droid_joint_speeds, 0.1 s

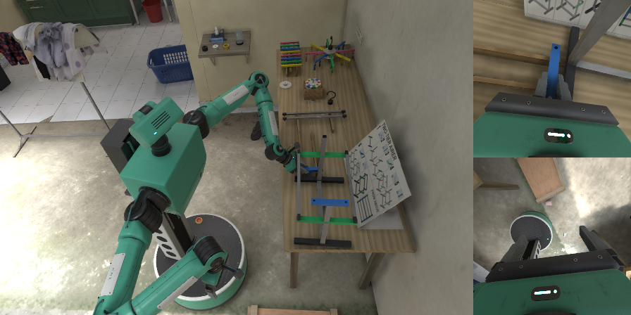R joints 108 77 -87 129 -74 103 -127, 405 -359 255, 0 0 -100, 0 -100 0, 110. L joints 94 64 -122 125 21 -67 102, 574 346 44, 72 20 -67, 26 -97 0, 19. Torso joints 581. Base. Camera 706 -694 1340, -29 60 -75, 94 31 -11

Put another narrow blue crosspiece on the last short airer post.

[0.00, 0.00, 0.00, 0.00, 0.00, 0.00, 0.00, 0.00, 0.08, 0.08, 0.03, 0.07, 0.08, -0.01, -0.10, 1.00, 0.000, 0.000, 0.000, 0.00]
